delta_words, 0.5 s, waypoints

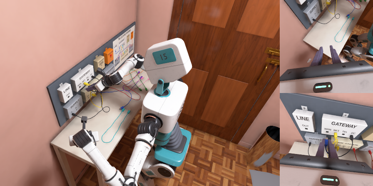R -281 833 975, -72 62 32, 41 0 91, 14. L -231 884 619, -15 81 57, 97 0 25, 31. Base. Camera 1117, 4 66 75, 100 -6 0

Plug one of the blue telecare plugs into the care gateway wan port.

R left 22 down 4 away 10 tipaway 0 close 14 L right 0 tipaway 0 B500500500
